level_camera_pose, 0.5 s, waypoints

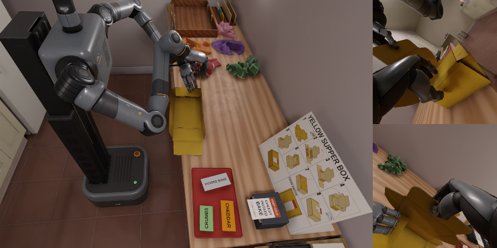R 106 648 851, 22 98 3, 97 -22 10, 0, tips 17 38 123, 24 52 123, 6 51 124, -13 50 119. L 72 835 936, 42 80 -43, -6 50 86, 50, tips 17 -15 123, 27 -82 125, 6 -79 125, -15 -79 121. Base. Camera 1743, 5 78 62, 100 -6 0
R526662463522598503597478510000t500500500i500500500m500500500r500500500 L518709484542580457494550586050t500500500i500500500m500500500r500500500 B500500500

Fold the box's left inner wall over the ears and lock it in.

Rt505528487i499488495m500491495r500500501 L518711483542584465495541591046i499506500m500501500
